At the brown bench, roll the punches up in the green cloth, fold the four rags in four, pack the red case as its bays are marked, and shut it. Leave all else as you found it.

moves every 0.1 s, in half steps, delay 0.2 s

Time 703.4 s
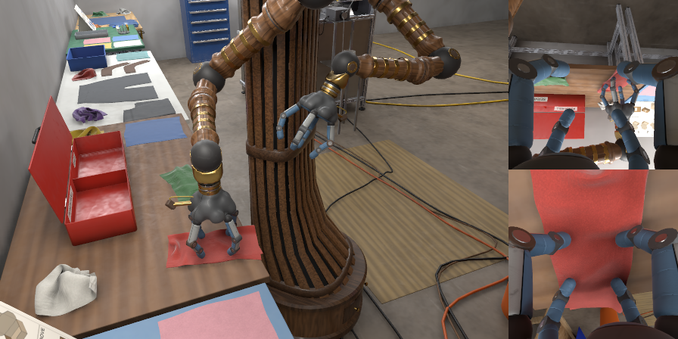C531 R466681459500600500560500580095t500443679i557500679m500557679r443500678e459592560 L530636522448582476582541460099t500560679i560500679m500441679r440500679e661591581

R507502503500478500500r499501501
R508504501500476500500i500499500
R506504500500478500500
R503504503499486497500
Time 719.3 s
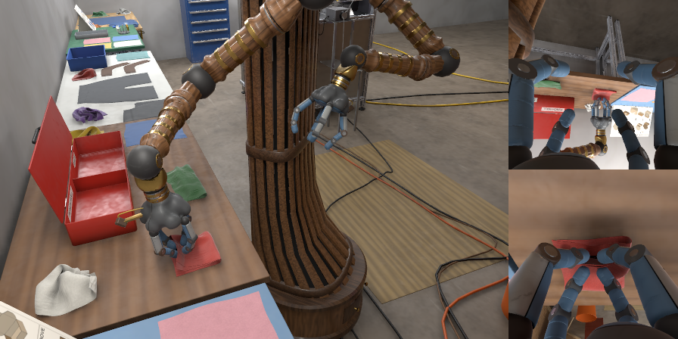C531 R442676447515599506541489590025t500478678i522501678m500522677r479499678e452590544 L543636535453582467588541475099t500560679i560500679m500441679r440500679e670596600

R494488500t500496500i504500500m500504500r496500500
R492478499499500502500r497500500
R493474497t500497500i503500500m500503500r497500500
R492472499499500504500t500498500i503500500m500503500r497500500
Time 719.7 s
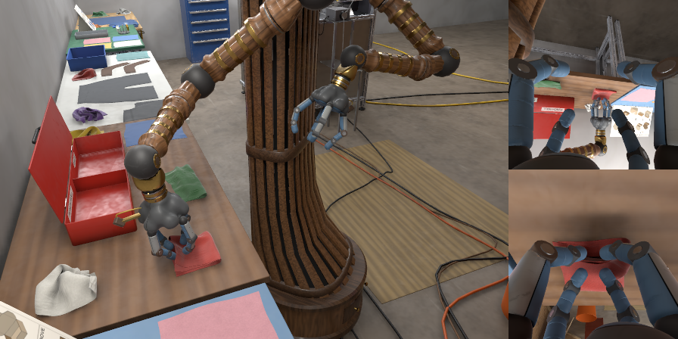C531 R441675447515599506541489590036t500472679i528500679m500528679r473500679e452589544 L543636535453582467588541475099t500560679i560500679m500441679r440500679e670596600

R494464500499500504500t500497500i503500500m500503500r496500500
R494456500496500505500i503500500m500503500
R494452500498500506500t500496500i504500500m500504500r496500500
R494450500498500506500
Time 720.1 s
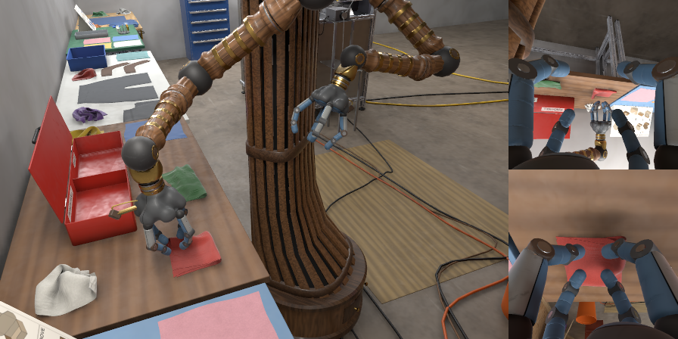C531 R439669446512599505542491590043t500469679i531500679m500531679r469500678e450586545 L543636535453582467588541475099t500560679i560500679m500441679r440500679e670596600

R487450495497500507500t500495500i505500500m500505500r495500500e489484500
R476450491497500507500t500497500i503500500m500503500r497500500e489482496
R470448489498500506500t500494500i506500500m500506500r494500500
R468448488498500506500t500497500i503500500m500503500r497500500
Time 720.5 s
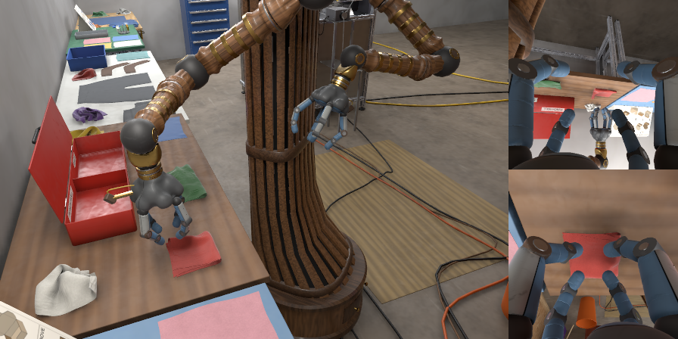C531 R436658446507600502542495591051t500464679i535500679m500535679r465500678e448582547 L543636535453582467588541475099t500560679i560500679m500441679r440500679e670596600

R470448489497500507500t500494500i507500500m500507500r493500500e498500489
R471450491497500507500e505512487
R485470494t500496500
hold
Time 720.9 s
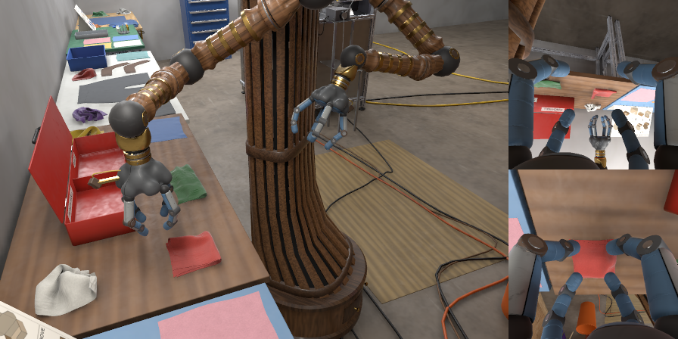C531 R429647443502600501542499591062t500459679i541500679m500540679r460500678e445579545 L543636535453582467588540475099t500560679i560500679m500441679r440500679e670595600

hold
hold
R526520512t500498500i503500500m500503500r497500500
R550542521t500497500
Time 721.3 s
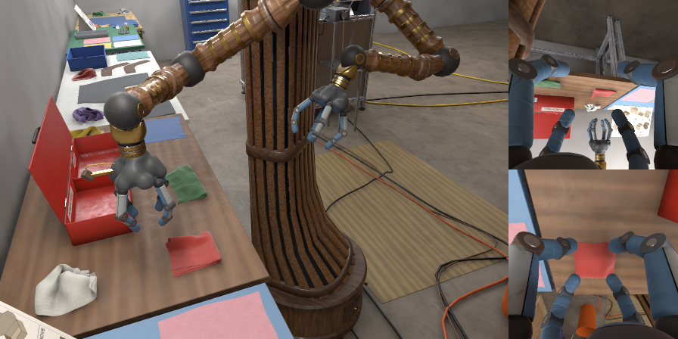C531 R427643442500600500542500591070t500455679i545500679m500544679r456500678e445579544 L543636535453582467588541475099t500560679i560500679m500441679r440500679e670595600

R559552524t500496500i505500500m500505500r495500500
R557552524i503500500m500503500r497500500
R557552524t500496500i505500500m500505500r495500500e533540521
R554552522e533538519
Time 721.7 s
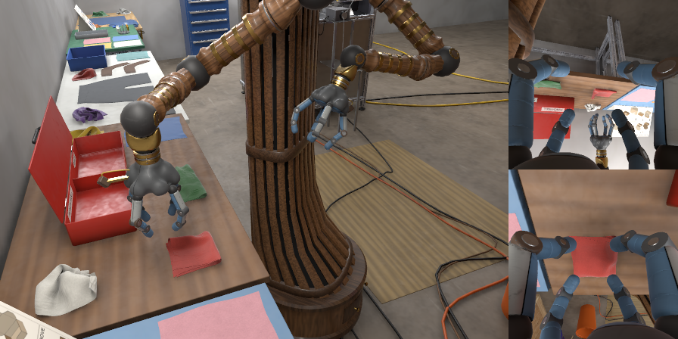C531 R434650444500600500542500591074t500453679i547500679m500547679r453500678e449584548 L543636535453582467588540475099t500560679i560500679m500441679r440500679e670595600

R541548517e527528514
R528544511t500499500i501500500e521522508
R522544510
R522544510
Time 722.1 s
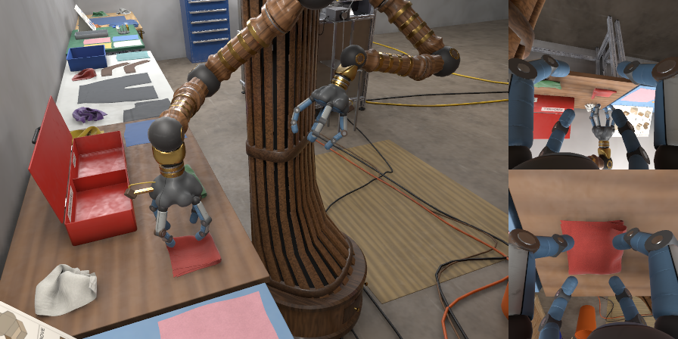C531 R447663449500600500542500591084t500448679i552500679m500552679r448500679e456592553 L543636535453582467588541475099t500560679i560500679m500441679r440500679e670595600

R512536507
R505528504
R499524502
R499522502
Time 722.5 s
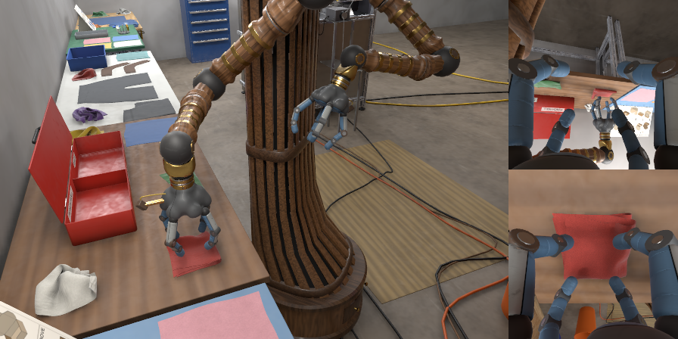C531 R451672450500600500542500591085t500448679i552500679m500552679r448500679e460595554 L543636535453582467588541475099t500560679i560500679m500441679r440500679e670595600

R499524502
R499522502
R501516503
R501510503
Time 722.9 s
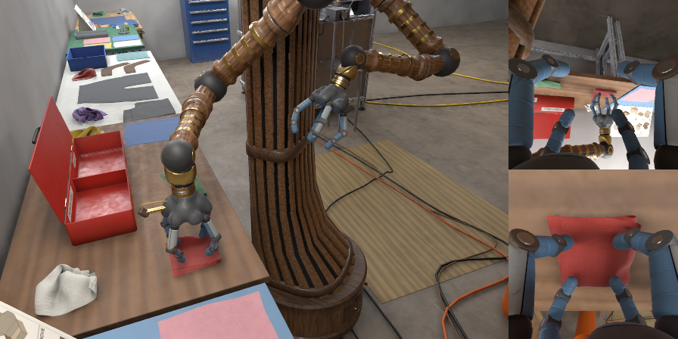C531 R450678450500600500542500591085t500448679i552500679m500552679r448500679e461597553 L543636535453582467588541475099t500560679i560500679m500441679r440500679e670595600

R499508502
R499508502
Re507508498
hold
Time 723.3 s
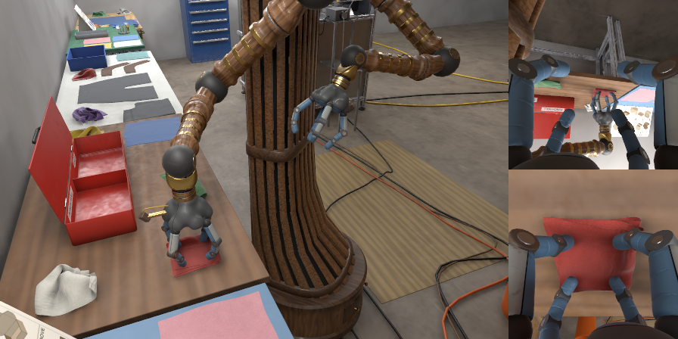C531 R451681450500600500542500591085t500448679i552500678m500552679r448500679e461597553 L543636535453582467588541475099t500560679i560500679m500441679r440500679e670595600

Ri501500501r500500501
hold
R499504502500502500500t500499500
R492504504500514500500i502500501
R484504503500526500500r501499500
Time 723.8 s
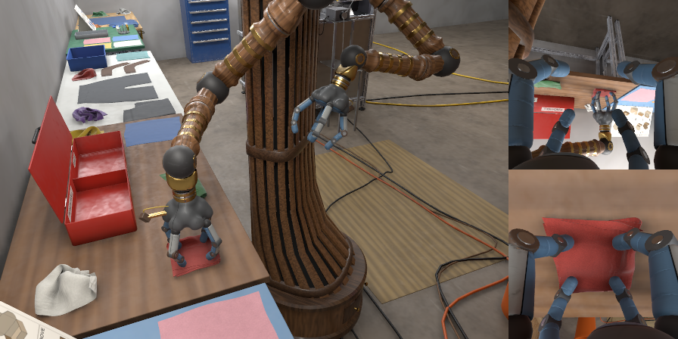C531 R451681450500600500542500591085t500448679i551500678m500552679r447500679e462598553 L543636535453582467588541475099t500560679i560500679m500441679r440500679e670595600

R480504503500530500500
R480504503500530500500
R479504505500532500500i503500501
R480504503500532500500i504501501
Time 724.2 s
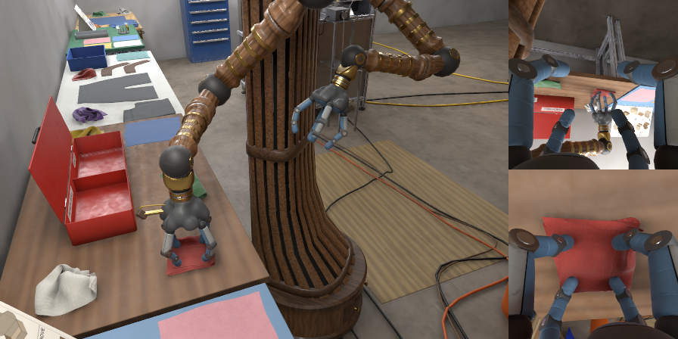C531 R448681450500600500555500583085t500448679i551500678m500552679r448501679e464600553 L543636535453582467588541475099t500560679i560500679m500441679r440500679e670595600

R480504503500532500500e518518492
R478504502500532500500i505501502
R479504505500532500500
R480504503500530500500i505500502r500498501
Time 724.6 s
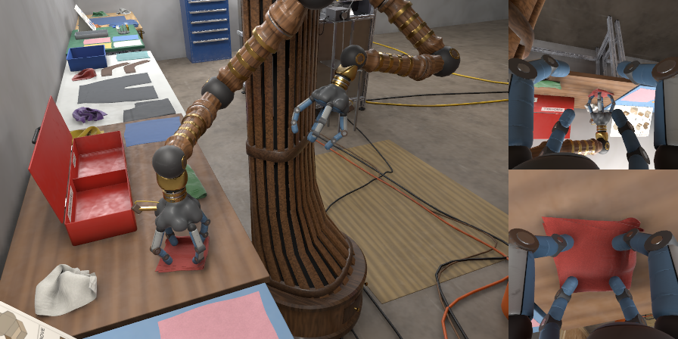C531 R444681451500600500573500568085t500448679i551500678m500552679r448500679e466603552 L543636535453582467588541475099t500560679i560500679m500441679r440500679e670595600

R480504503500530500500t500499501
R480504503500532500500
R479506505500532500500i505499501
R479506505500532500500i506499501e515514489
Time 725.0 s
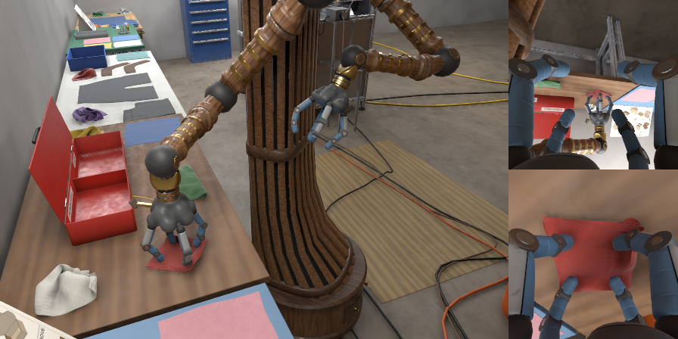C531 R440681451500600499587500550085t500448679i551501679m500552679r448500679e469605551 L543636535453582467588541475099t500560679i560500679m500441679r440500679e670595600

R480504503500532500500e515516489
R480506503500532500500r499499500
R479506505502532501500
R479506505500530500500t500499500
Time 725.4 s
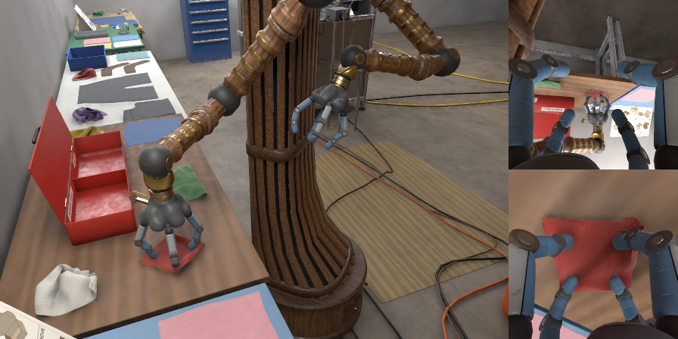C531 R435681451500600499596500528085t500448679i552500679m500552679r449500679e471608549 L543636535453582467588541475099t500560679i560500679m500441679r440500679e670595600

R477504504500528500500i505499501
R474504505500526500500
R472506507500524500500t500499500r498498500
R472504507500524500500i503499501
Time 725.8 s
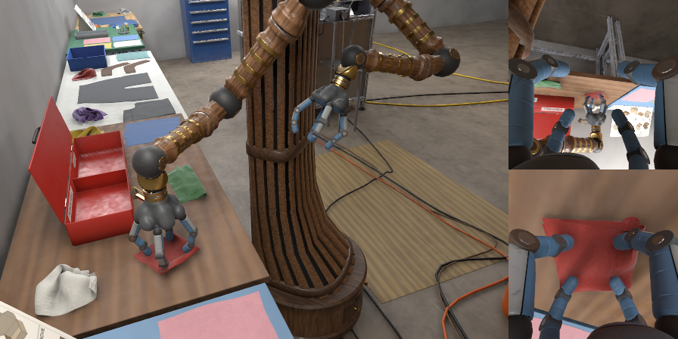C531 R431681451500600500600500506085t500448679i553500679m500552679r448500679e472609547 L543636535453582467588541475099t500560679i560500679m500441679r440500679e670595600

R472504507500524500500
R473504505500522500500t500498500e505504487
R473504505500522500500i502498502
R473504505499524502500r498499501
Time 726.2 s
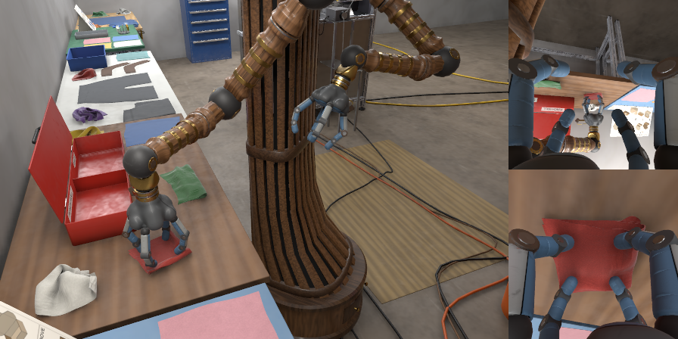C531 R425681452500600500599500488084t500449679i554500679m500552679r448500678e472609545 L543636535453582467588541475099t500560679i560500679m500441679r440500679e670595600

R472504507499524502500
R473506505498524499500i502498501
R473506505498524499500
R473506505499522502500i501498500
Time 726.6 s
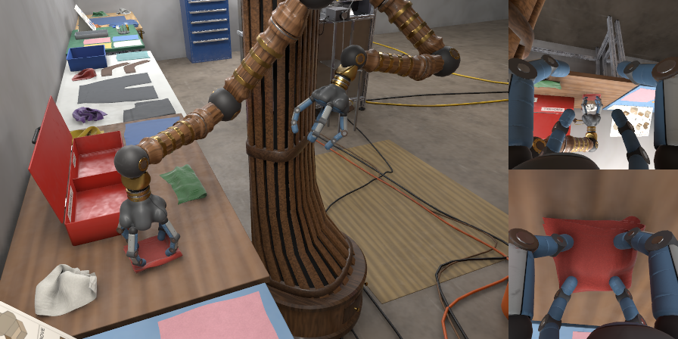C531 R420681453500600500596500471085t500447679i553500680m500552679r448500679e471609543 L543636535453582467588541475099t500560679i560500679m500441679r440500679e670595600

R471506504
R468506505499504502500t500499501
R470504506
R470504506i500498500
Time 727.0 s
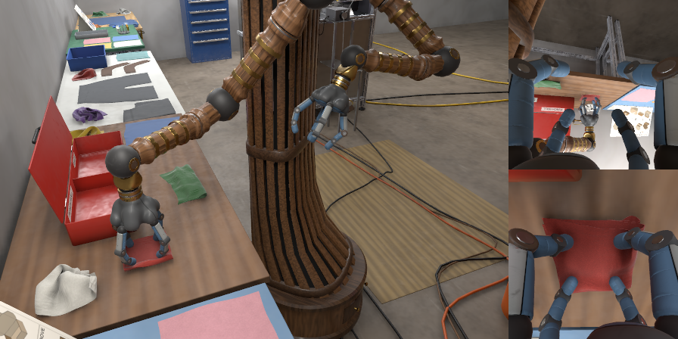C531 R414681453500600500591500458085t500447679i553500679m500552679r448500679e470608541 L543636535453582467588541475099t500560679i560500679m500441679r440500679e670595600

R470506506
R468504505
R470504506e491494490
R473504505
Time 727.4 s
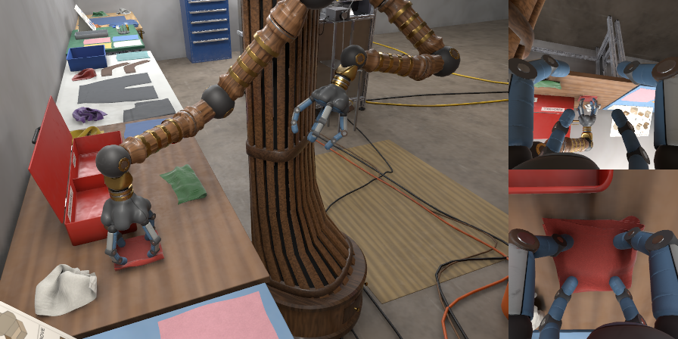C531 R408681454500600500591500458085t500447679i553500679m500552679r448500679e466605540 L543636535453582467588541475099t500560679i560500679m500441679r440500679e670595600

R483504504i500499500r497498501
hold
Rt500500499
hold
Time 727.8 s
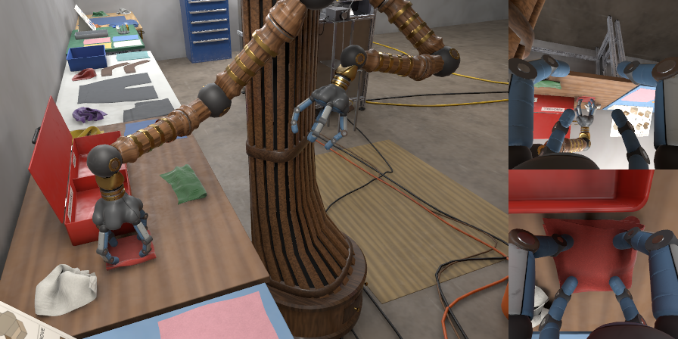C531 R403681454500600500591500458085t500447679i553499679m500552679r448500679e464603538 L543636535453582467588541475099t500560679i560500679m500441679r440500679e670595600

R499502502i500499501
R499492502
R499480502i499500500m500499500r500499501
R499472502t500500501i500501500m499500500
R501470503r502501499
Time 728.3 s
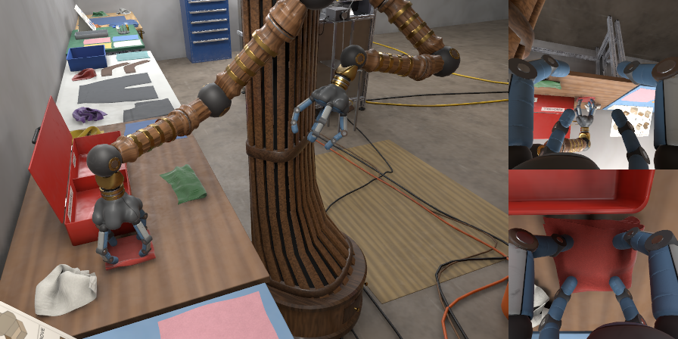C531 R403680455500600500591500458085t500448678i553499679m500552679r447499679e464603538 L543636535453582467588541475099t500560679i560500679m500441679r440500679e670595600

R501470503r501501499
R500468500i499500500r502501499
R494456483t500502500m500499500
R488442463t500503500i498500500m500498500r502500500e473474469
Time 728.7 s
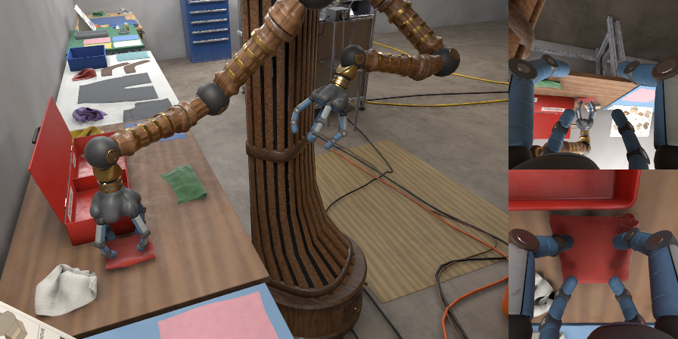C531 R402674455499600500591501458085t500447679i552500679m500552679r448499679e463602540 L543636535453582467588541475099t500560679i560500679m500441679r440500679e670595600

R486436456t500504499i495500499m500496499r504500499
R487438455t500503500i497500500m500498500r501500500
R481446444t500503499i497500499m500498499r502500499
R476456427498500499500t500506499i493500498m500493499r507500499
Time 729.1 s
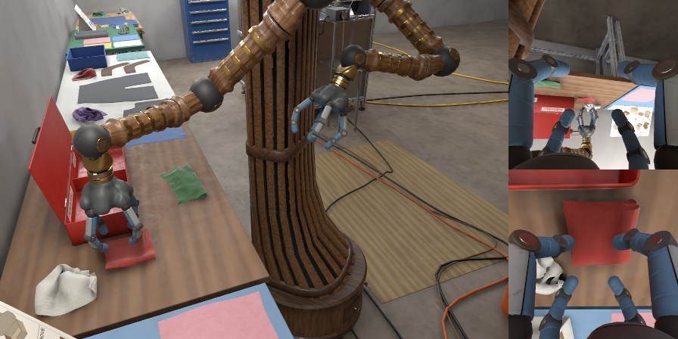C531 R400663448500600500591500458080t500450679i550500679m500550678r450500678e458597535 L543636535453582467588541475099t500560679i560500679m500441679r440500679e670595600

R475460418t500501500i498500500m500497501r502500501
R475460418t500502500i496500500m500497500r503500500e476452416
R474458420t500500501i501500501m500501501r499500501e481452414
R479462426t500502499i498500499m500497499r503500499
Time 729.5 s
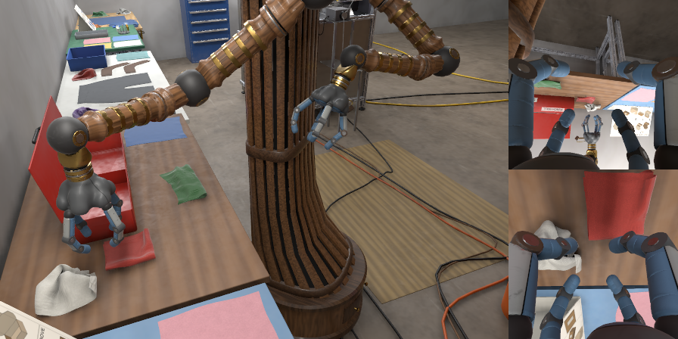C531 R395653433500600500591500458070t500455678i544500678m500545678r455500678e450586522 L543636535453582467588541475099t500560679i560500679m500441679r440500679e670595600

R486476456t500506498i492500497m500490497r510500497
R496490488t500501500i499500500m500499500r501500500
Rt500502500i497500500m500497500r503500500
Rt500496501i505500502m500505502r495500502
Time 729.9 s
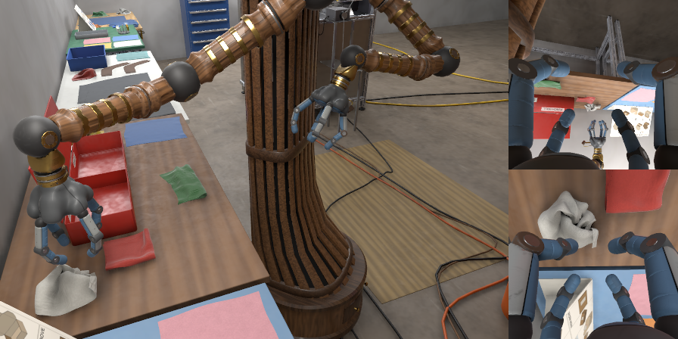C531 R391646417501600500591500458065t500457677i542500677m500542677r458500677e446577506 L543636534453582467588541475099t500560679i560500679m500441679r440500679e670595600

Rt500497501
hold
R502506501t500500501i499500500m500499500r501500500
R503516499t500505499i493500498m500492498r508500498
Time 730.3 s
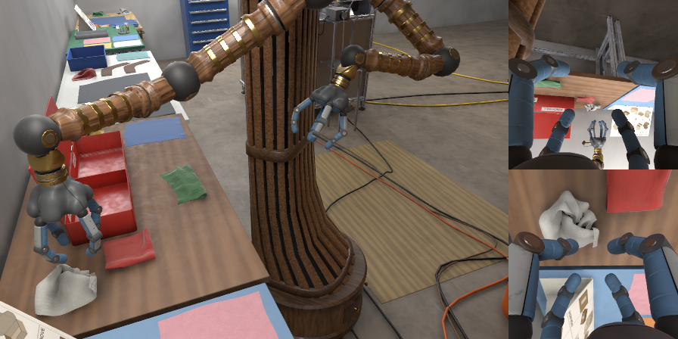C531 R391646418500600500591500458068t500456678i543500678m500543678r457500678e446577506 L543636535453582467588541475099t500560679i560500679m500441679r440500679e670595600

R503524499t500505500i496500500m500496500r504500500
R503526499t500501500i501500501m500501501r499500501
R503526497t500503500i498500500m500497500r503500500
R503526497t500502500i499500500m500499500r501500500
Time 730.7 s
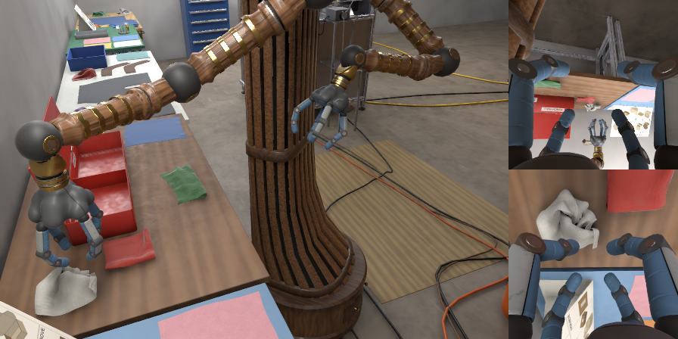C531 R391649417500600500591500458061t500459678i540500677m500539678r461500678e447578505 L543636535453582467588541475099t500560679i560500679m500441679r440500679e670595600

R503526497t500504500i496500500m500496500r504500500
R505526498t500504501i497500501m500496501r504500501
R505526498t500504500i497500500
R503526497t500505500i496500500m500495500r505500500
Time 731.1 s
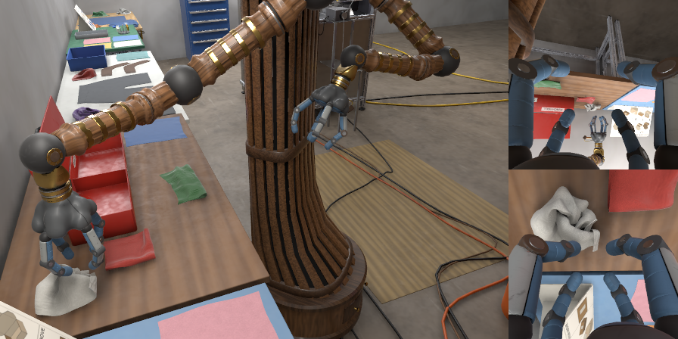C531 R391655416500600500591500458057t500462679i539500678m500539678r461500678e448579504 L543636535453582467588541475099t500560679i560500679m500441679r440500679e670595600

R503528499t500506500i495500500m500494500r506500500
R503526497m500494500r506500500
R503524499t500504500i496500500r505500500
R502524501i495500500
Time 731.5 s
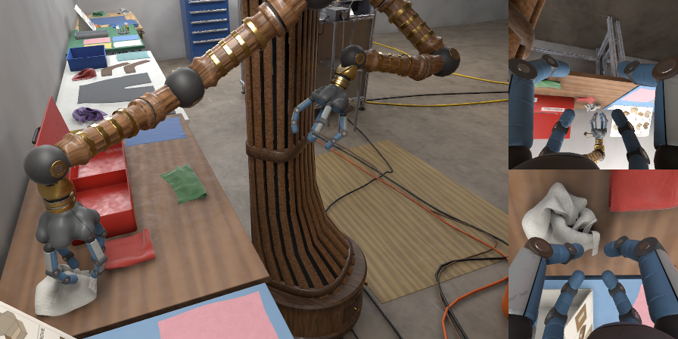C531 R392662415500600500591500458045t500468679i535500679m500533679r467500679e450580502 L543636535453582467588541475099t500560679i560500679m500441679r440500679e670595600

R501524503t500504499i496500499m500495498r505500498
R501522503t500501500i497500500m500499500r501500500
R501522503t500499500e511508483
R501522503
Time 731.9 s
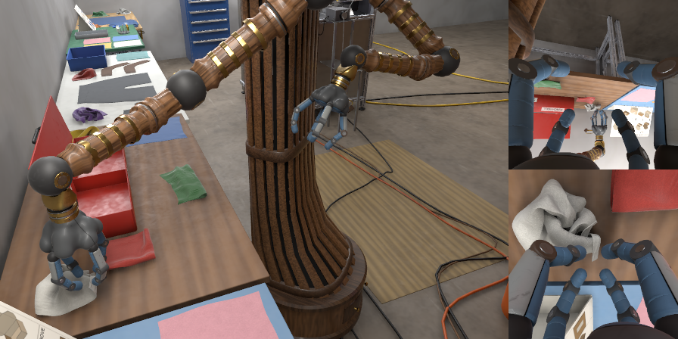C531 R392668415500600500591500458036t500472679i529500679m500528679r472500679e451581500 L543636535453582467588541475099t500560679i560500679m500441679r440500679e670595600

R504524501t500499500r499500500
R501522503
R499516502
hold
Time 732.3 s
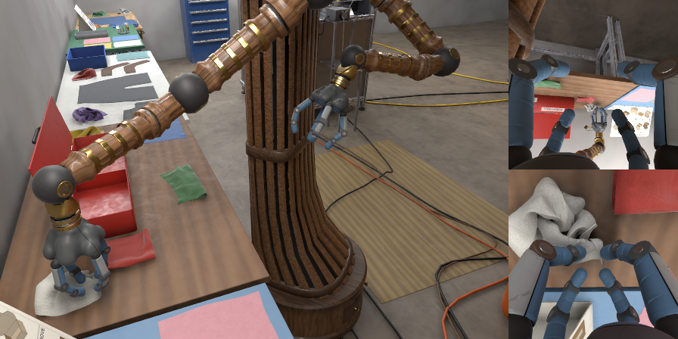C531 R392673415500600500591500458037t500472679i528500679m500528679r472500679e453583498 L543636535453582467588541475099t500560679i560500679m500441679r440500679e670595600

hold
R501498503
hold
hold
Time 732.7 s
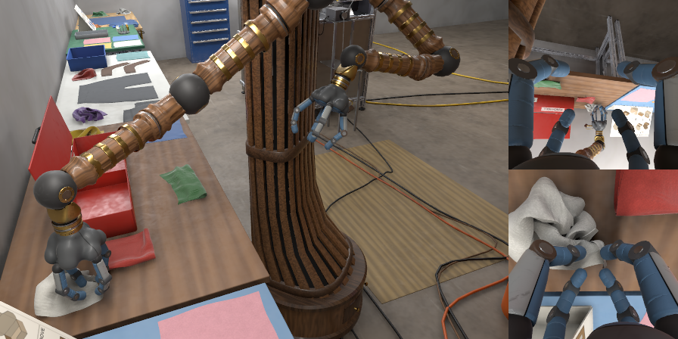C531 R392676415500600500591500458037t500472679i528500679m500528679r472500679e453583497 L543636535453582467588541475099t500560679i560500679m500441679r440500679e670595600

hold
R506490502t500499500i501500500m500502500r499500500
R510484502t500498500i503500500m500503500r497500500
R509482504t500498500
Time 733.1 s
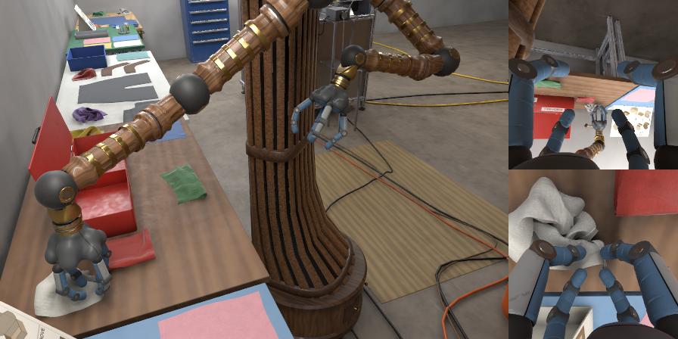C531 R392676415500600500591500458037t500472679i528500679m500528679r472500679e453583497 L543636535453582467588541475099t500560679i560500679m500441679r440500679e670595600

R509484504
R511490504
R513500505
R512504507
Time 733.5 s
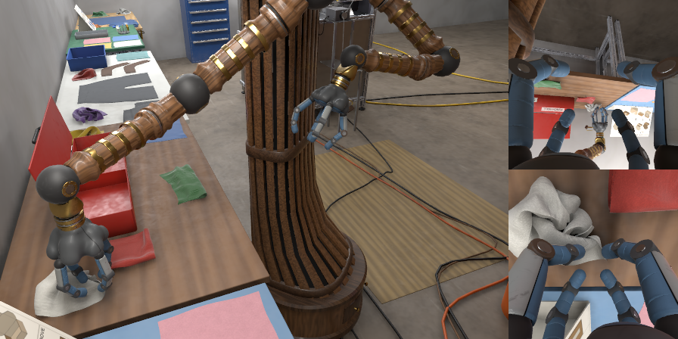C531 R394672415500600499591500458042t500470679i531500679m500531679r469500679e453584500 L543636535453582467588541475099t500560679i560500679m500441679r440500679e670595600

R511504506
R507502505
hold
hold
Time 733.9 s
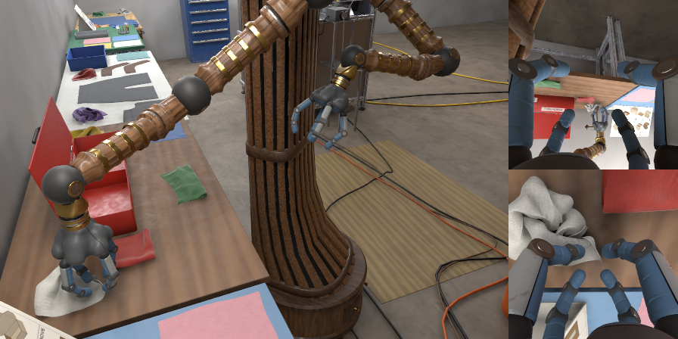C531 R396673415500600500591500458042t500469679i531500679m500531679r469500679e454586502 L543636535453582467588541475099t500560679i560500679m500441679r440500679e670595600

hold
R501504503500496500500
R502512505500490500500
R504514508500488500500
R503514510500490500500
R502512507500494500500
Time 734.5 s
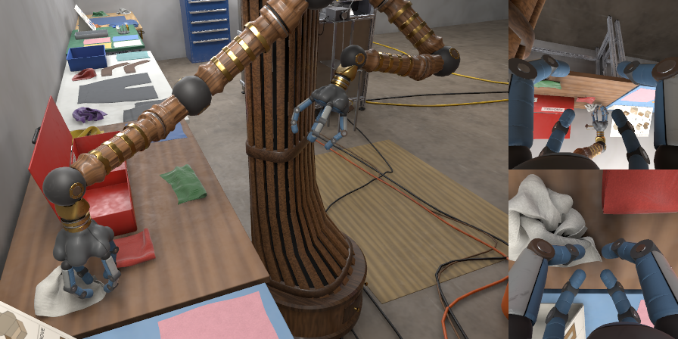C531 R397675416500600500592500461042t500469679i531500679m500531679r469500679e454586502 L543636535453582467588541475099t500560679i560500679m500441679r440500679e670595600

R501510503
R501508503
R501508503
R501508503
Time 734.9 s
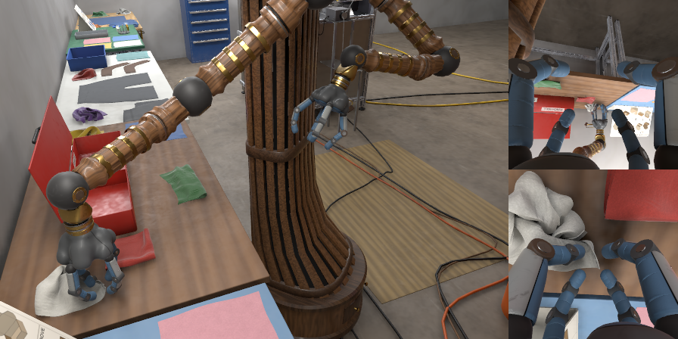C531 R397678417500600500594500465042t500470679i531500679m500531679r469500679e454587502 L543636535453582467588541475099t500560679i560500679m500441679r440500679e670595600

R501506503
R501504503
hold
Rt500499500
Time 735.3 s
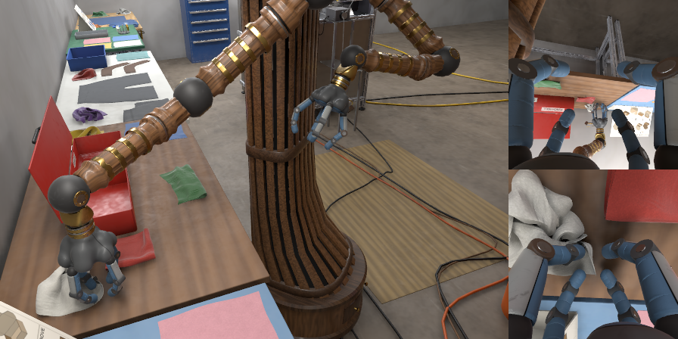C531 R397680417500600500594500465042t500470679i531500679m500531679r469500679e455587501 L543636535453582467588541475099t500560679i560500679m500441679r440500679e670595600

Rt500501500i498500500m500498500r502500500
Rt500504499i494500498m500493498r506500498
R499498502t500508496i488500494m500487494r513500494
Rt500511495i483500492m500483492r517500492
R499498502t500507497i490500495m500490495r510500495
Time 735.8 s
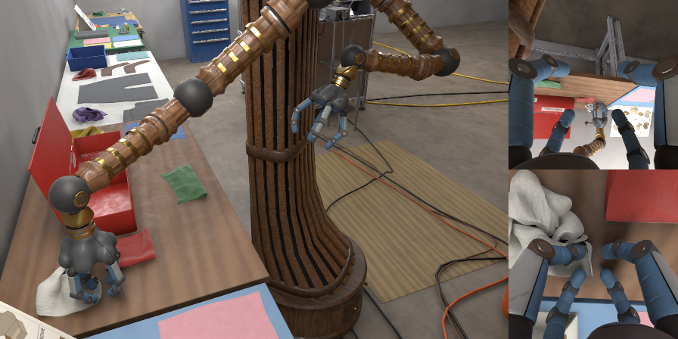C531 R397680417500600500594500465038t500471678i529500678m500529679r471500679e455587501 L543636535453582467588541475099t500560679i560500679m500441679r440500679e670595600

Rt500504499i494500498m500494498r506500498
Rt500504499i495500498m500495498r505500498
R499498502t500504499i495500498m500494498r505500498
Rt500504498i495500498m500494497r506501497
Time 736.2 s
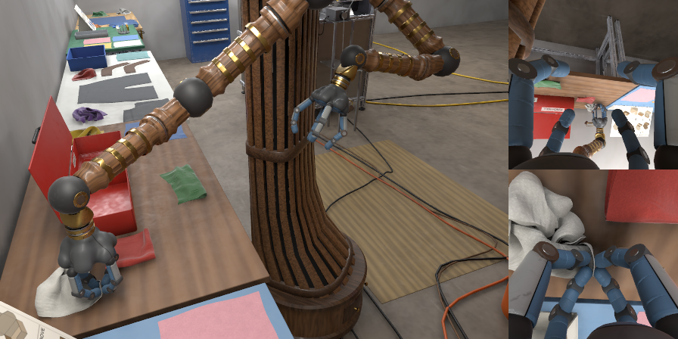C531 R397680417500600500594500465014t500481674i515500672m500514672r485500672e455587501 L543636535453582467588541475099t500560679i560500679m500441679r440500679e670595600

Rt500503499i495500499r506501498
R499498502t500503499m500494498
Rt500504499i495500498m499494497r506502497
Ri494500497m499493497r507502497
Rt500505498i493500497m499493496
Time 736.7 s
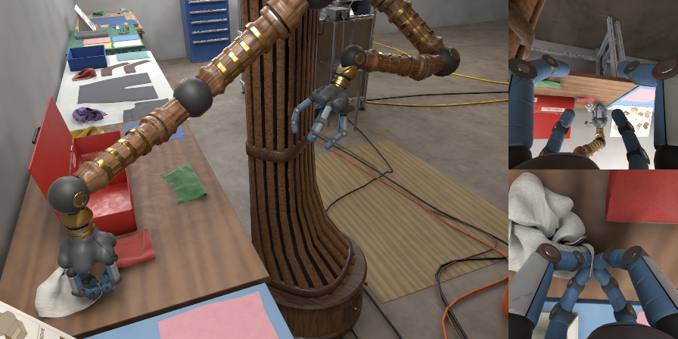C531 R397681417500600500594500465007t500485674i512500672m501512672r487498672e455587501 L543636535453582467588541475099t500560679i560500679m500441679r440500679e670595600

R499500502m499492496r508502496
Rt500505498
Rr508502496
Ri492500496m499491495
Rt500505497r509502495
R499500502t500506497
hold
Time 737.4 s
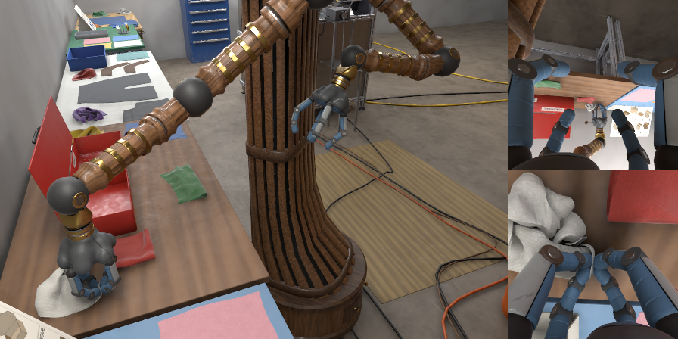C531 R397681416500600500594500465006t500486674i511500673m501511673r488498673e455587500 L543636535453582467588541475099t500560679i560500679m500441679r440500679e670595600

hold
Ri491500496m499490495r509502495
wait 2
R501500503t500507497i491500495r510502495
Rm499490494
Rt500507496
